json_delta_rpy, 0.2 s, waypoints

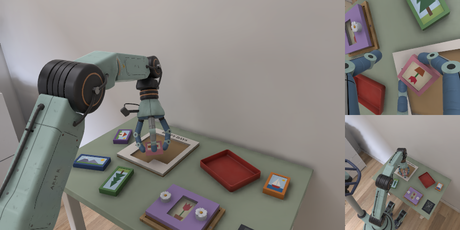R 467 43 76, -38 -33 -86, 65 57 -50, 67, tips 0 -48 147, 33 20 148, -33 19 148. Base. Camera -83 -428 534, 73 52 -44, 57 -82 -4

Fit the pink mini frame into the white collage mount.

{"arm": {"position": {"x": 60.8, "y": 17.5, "z": -5.0}, "rotation": {"roll": -0.4, "pitch": -0.4, "yaw": 44.3}, "grip": 0.36, "thumb": {"thumb_x": 0.0, "thumb_y": -0.1, "thumb_z": 0.0}, "index": {"index_x": -12.6, "index_y": -1.6, "index_z": -2.3}, "middle": {"middle_x": 12.6, "middle_y": -1.5, "middle_z": -2.3}}, "base": {"forward": -0.1, "left": 0.2, "turn_left": 0.0}}
